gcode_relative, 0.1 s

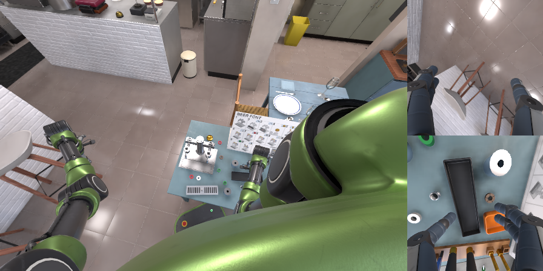R 232 -406 866, 14 -9 -99, 85 -50 17, 69, tips 0 -44 145, 12 43 147, -12 43 147. L 688 443 1044, 45 16 -88, -89 4 -45, 126, tips 0 75 145, 12 -74 147, -12 -74 147. Base. Head -23 60. Camera 95 -26 1819, 46 -20 -87, -40 -92 0

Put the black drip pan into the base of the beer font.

T1 G91 G1 X-1.9 Y0.5 Z-3.0 A1.2 B1.7 C0.1 S69.4
